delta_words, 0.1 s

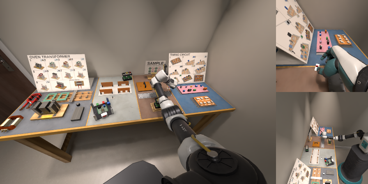R 319 511 674, 12 84 53, 98 -3 -18, 17, tips 15 24 124, 15 69 125, 6 44 74, -10 40 66, -22 39 60. Base. Head -30 38. Camera 566, 3 67 74, 100 -4 0

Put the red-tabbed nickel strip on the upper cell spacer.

R down 5 away 2 tipaway 0 close 1t500500500i500499500m499500500r500500500l500500500 B500500500 E500500
